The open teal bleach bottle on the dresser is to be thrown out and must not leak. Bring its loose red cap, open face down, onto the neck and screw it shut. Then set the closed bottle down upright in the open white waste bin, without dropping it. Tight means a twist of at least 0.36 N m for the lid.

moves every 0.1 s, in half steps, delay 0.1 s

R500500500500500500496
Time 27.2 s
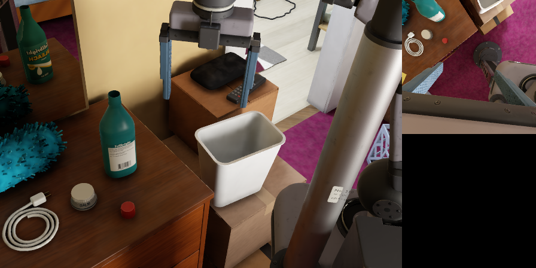C542 R510621409501600500599499490128e579564380

R494502507503496501500
R485504517507488501492
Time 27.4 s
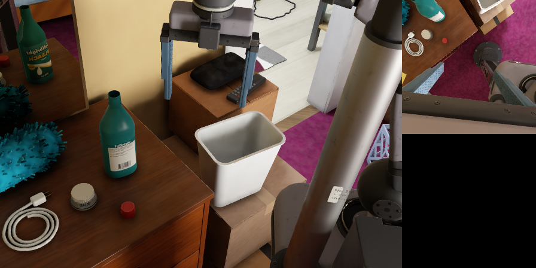C542 R509621410500600500600500491124e579565380

R474510530511476500500
R460514545515466500489
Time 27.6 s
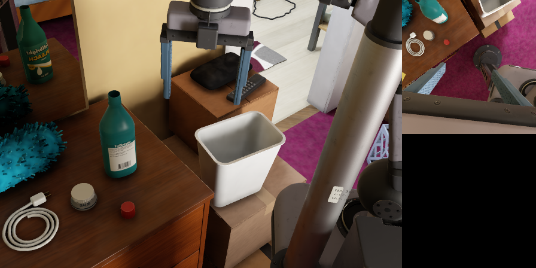C542 R508622412500600503600500496116e578565381

R446518559520456502500
R438520571524448505488
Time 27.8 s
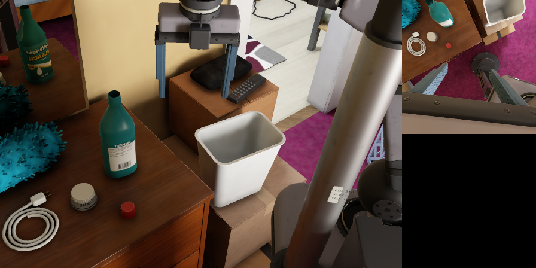C542 R503624417499600509599500511105e574565382

R434524577525444509500
R431524578526442511488
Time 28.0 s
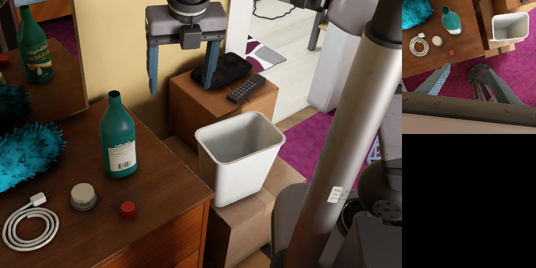C542 R496626425494598517595500531093e571567383

R427528580525442513500
R422536580522444517492
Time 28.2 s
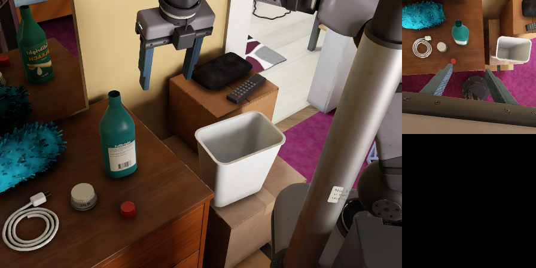C542 R489629434486596524586500551081e569567385

R422548580520446518500
R425556574517452519497
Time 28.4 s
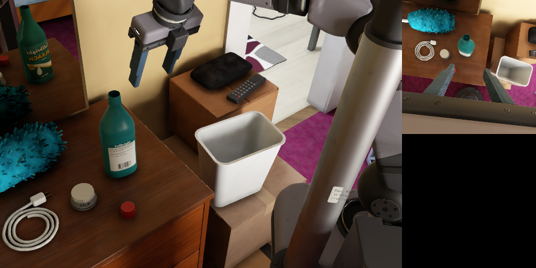C542 R480634442475593527573500568073e567569387

R433562562513464516500
R444562547509478511500
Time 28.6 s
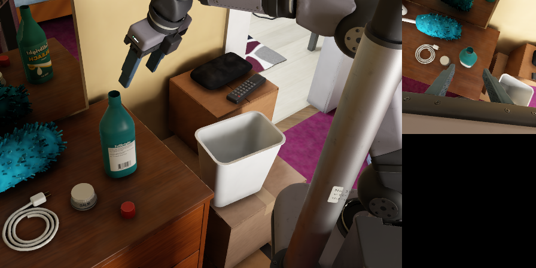C542 R473640450465590526561500579070e564570391

R458554530505488507500
R475542519
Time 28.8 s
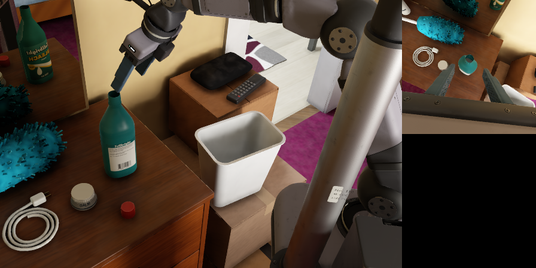C542 R467647455461588526555500583070e560573395

R489524509
R497510503
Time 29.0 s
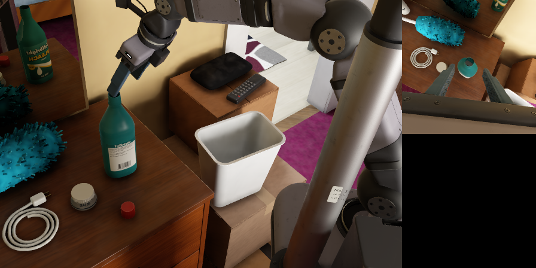C542 R465651456460588526554500584070e558575397

R498502501
R500500500
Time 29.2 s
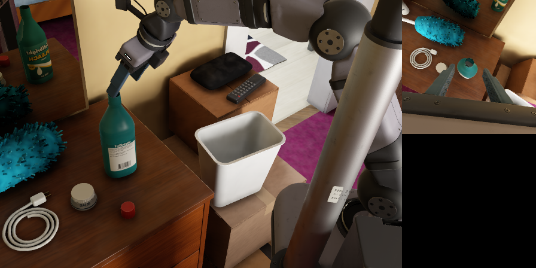C542 R465651457460588526554500584070e557575397

R500500500500500500497
R496506502
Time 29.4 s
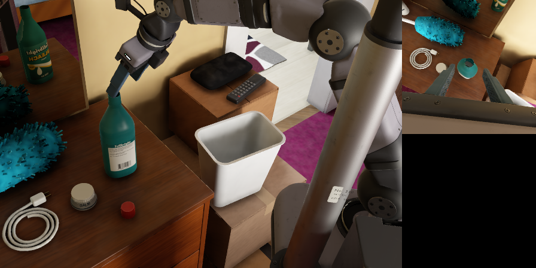C542 R465651457460588526554500584070e557575397

R492516506500500500495
R485530511
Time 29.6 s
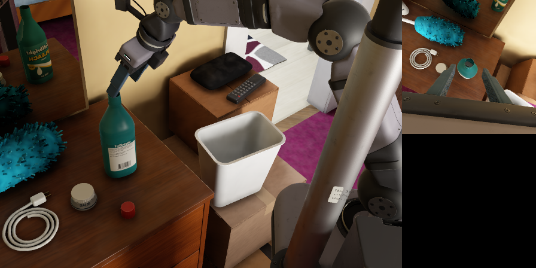C542 R465652457460588526554500584062e557576397

R478542515
R476548514
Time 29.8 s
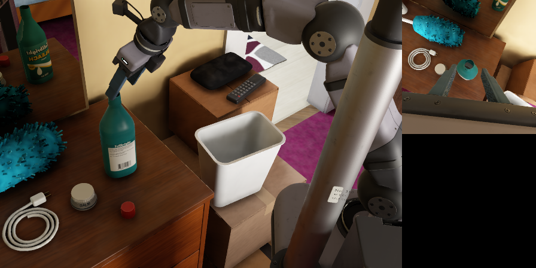C542 R463656458460588526554500584062e555577398

R477544514
R481536512
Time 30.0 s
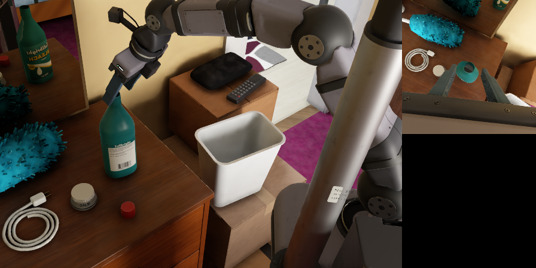C542 R460662460460588526554500584062e552580400

R486526508500500500497
R493516505500500500497
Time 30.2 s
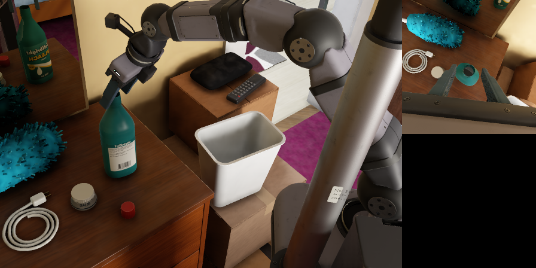C542 R458665461460588526554500584062e549582402

R496506502
hold
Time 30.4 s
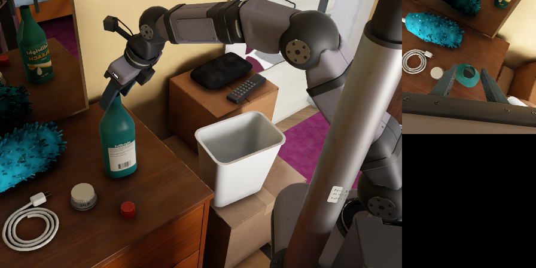C542 R458666461460588526554500584059e548584403

hold
R500500500500500500460
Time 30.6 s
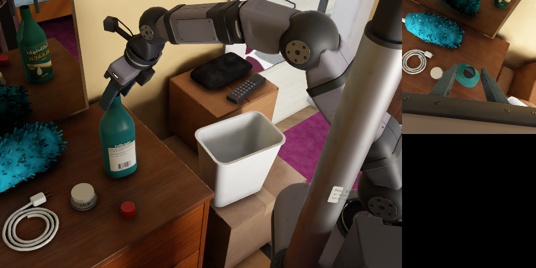C542 R458667461460588526554500584059e548584403

R500500500500500500460
R502500499500500500471
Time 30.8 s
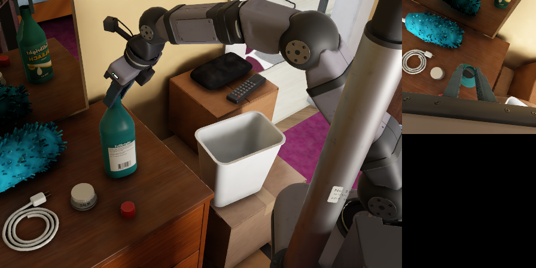C542 R458667461460588526554500584029e548584403

hold
hold
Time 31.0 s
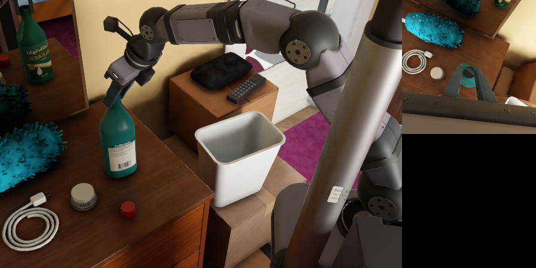C542 R458667461460588526554500584030e548584403

R500500500
hold
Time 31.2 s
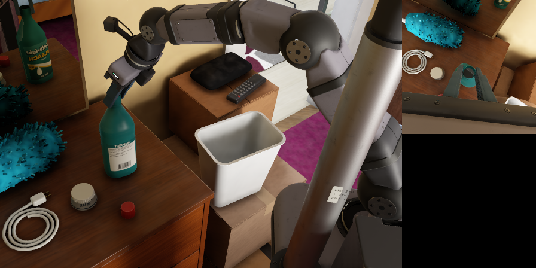C542 R458667461460588526554500584030e548583403

hold
R502498499
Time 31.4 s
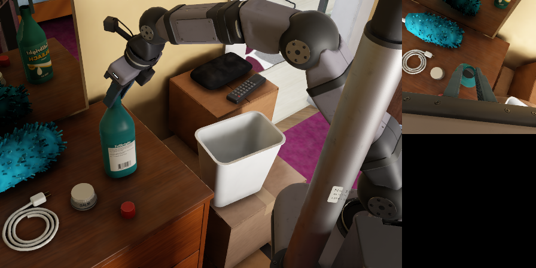C542 R458667461460588526554500584030e548584403

R502486499
R506472498
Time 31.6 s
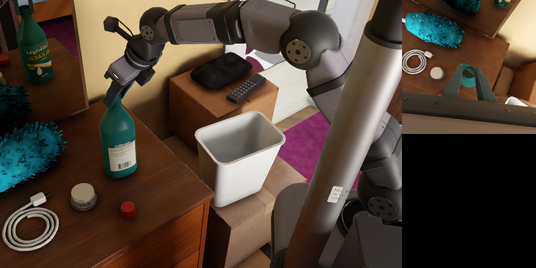C542 R458667461460588526554500584030e548583403

R519454494
R539450488502502504500
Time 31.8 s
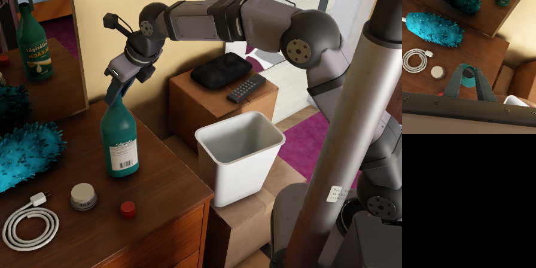C542 R459664461461588526554500584030e549583402

R563462479
R577480472500504500500
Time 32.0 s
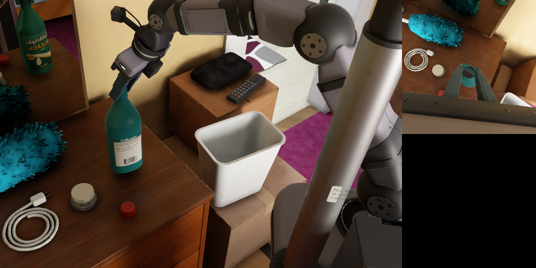C542 R464659459460588527555500583030e553579400

R581500471499504498500
R574514474499504498500
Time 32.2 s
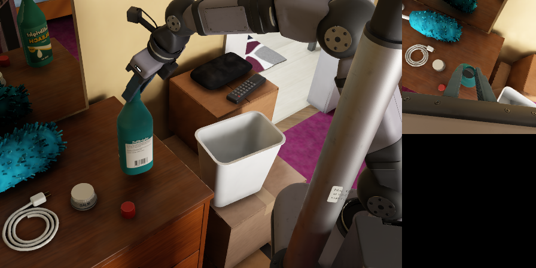C542 R472658456460587527556500583030e560574396

R553528481
R531536487499502498500
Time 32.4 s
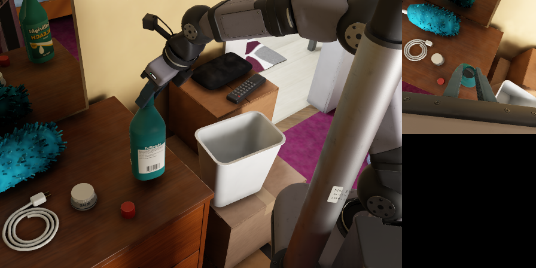C542 R480661453460587528557500582030e565570393

R513532495
R504524498
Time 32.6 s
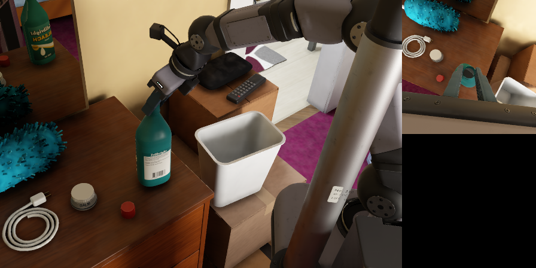C542 R482665452461588528558500582030e567570392

R502510499
hold
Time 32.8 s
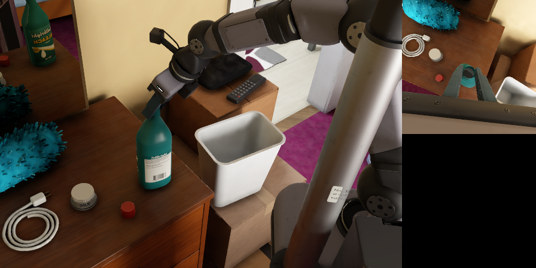C542 R482666453461588528558500582030e566570393

hold
hold
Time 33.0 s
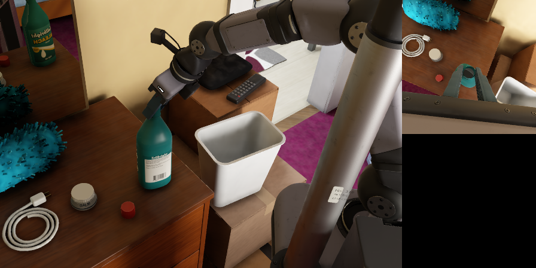C542 R482666452461587528558500582030e566570393

R502508499499500498535
hold
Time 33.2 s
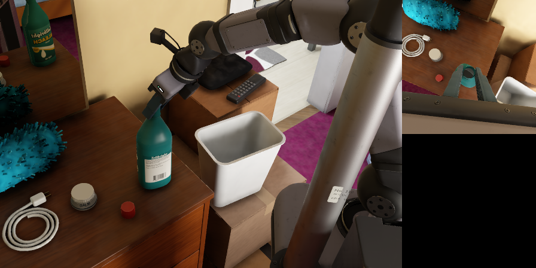C542 R482666452461587528558500582032e566570393

hold
hold
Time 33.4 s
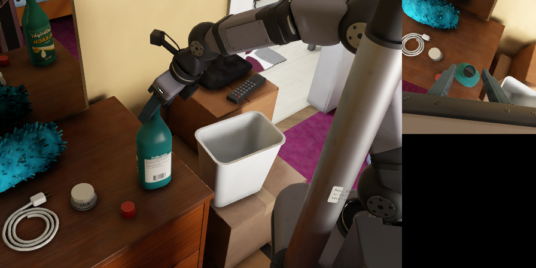C542 R482667452461588528558500582065e566570393

R503494497
R508480494
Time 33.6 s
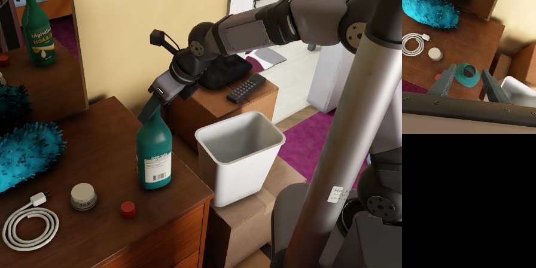C542 R482667452461588528558500582065e566570393

R518462486
R525442477498498501500
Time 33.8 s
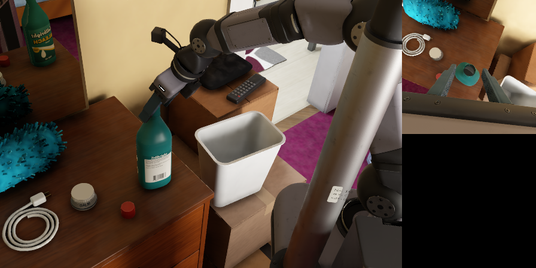C542 R484663451461588528558500582065e569568391

R512440456496488495500
R486458428493474488500
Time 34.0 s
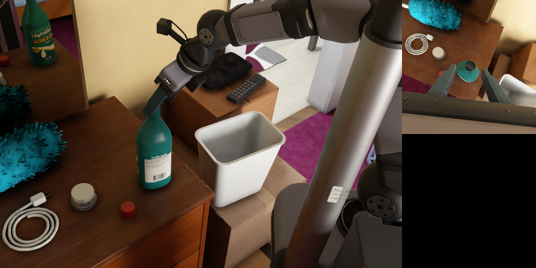C542 R486657448461588527556500583065e571567389

R460486408492460482500
R446518405490450476500
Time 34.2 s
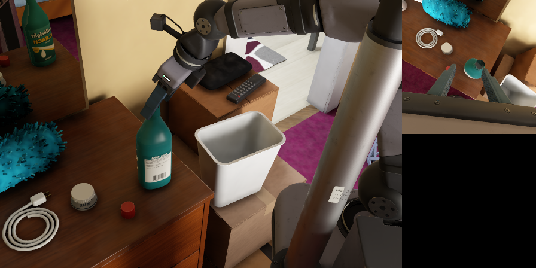C542 R483654440463591520546500589065e573567387

R449552419491446473500
R459586443493446473500
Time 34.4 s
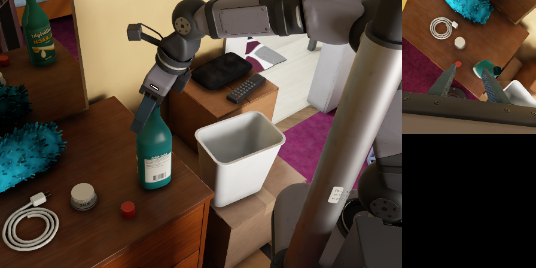C542 R477657430469594510528499596065e567568388

R471606466496448474500
R477614481499450477500
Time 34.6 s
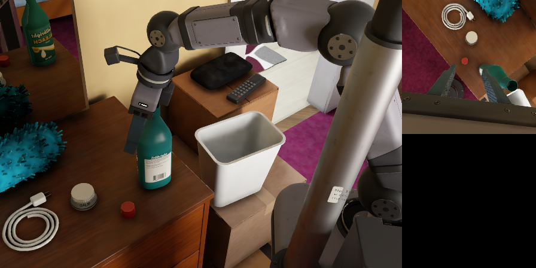C542 R473667424478597502508499600065e558573391

R483616490502454478500
R486616493505458481500
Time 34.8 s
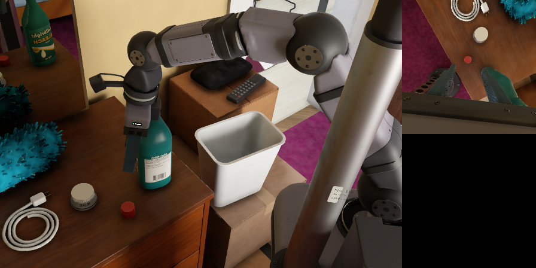C542 R471680423487599499489500599065e548580394

R490610496505464485500
R493596499504472488500
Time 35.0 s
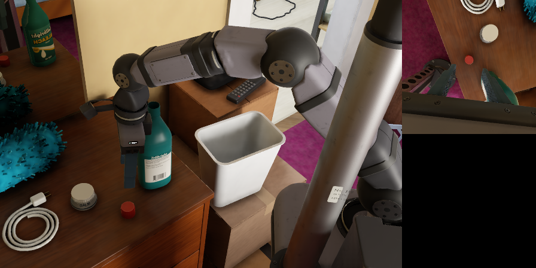C542 R470695422496600499471500596065e537591397

R494574502503482492500
R497552503503492497500
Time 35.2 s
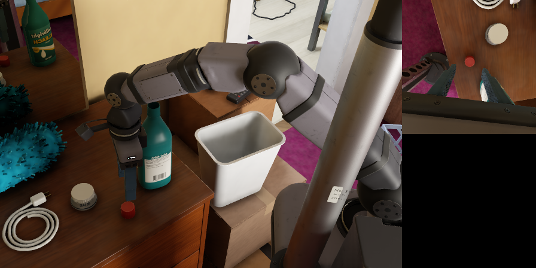C542 R469702422499600499465501594065e534595397

R499530503
R500512500
